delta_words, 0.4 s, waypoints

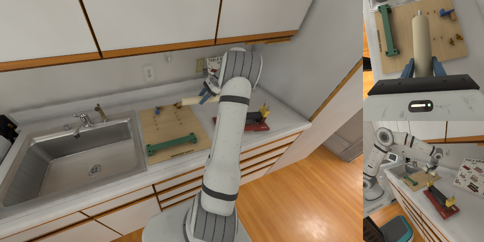R 110 483 678, -55 83 -10, -18 0 98, 43. Base. Camera 649, 0 69 72, 100 0 0

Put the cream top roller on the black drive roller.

R right 150 up 35 near 12 cw 3 close 10
